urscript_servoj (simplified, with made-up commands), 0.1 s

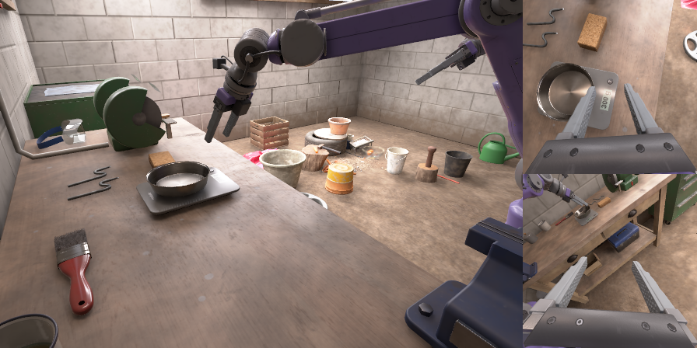R joints 7 -17 96 62 75 118, 370 -24 238, 30 81 -50, 74 -53 -42, 80. L joints 45 26 95 24 56 146, 502 618 131, 51 16 -85, 30 -95 0, 51. Torso joints 278. Camera -195 919 363, 77 -48 -42, -53 -85 -1
right: servoj([0.1280, -0.2931, 1.6773, 1.0818, 1.3010, 2.0615])
right: rq_move(0)
left: servoj([0.7905, 0.4593, 1.6520, 0.4114, 0.9849, 2.5400])
left: rq_move(93)
set_torso([0.278])

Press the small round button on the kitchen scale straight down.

right: servoj([0.1269, -0.2923, 1.6773, 1.0811, 1.2997, 2.0624])
left: servoj([0.8080, 0.4096, 1.6263, 0.4225, 0.9926, 2.5210])
left: rq_move(1)
